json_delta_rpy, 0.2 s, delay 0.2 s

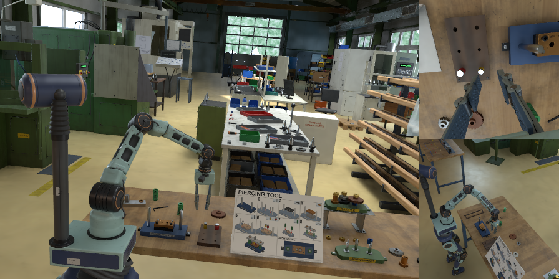R 421 -360 147, -1 0 -100, -15 99 0, 36. Base. Camera -1326 -420 906, 97 3 -23, 5 -100 8

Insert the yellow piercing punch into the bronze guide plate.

{"arm": {"position": {"x": 2.0, "y": -3.6, "z": -20.7}, "rotation": {"roll": 0.0, "pitch": 0.4, "yaw": 5.0}}}
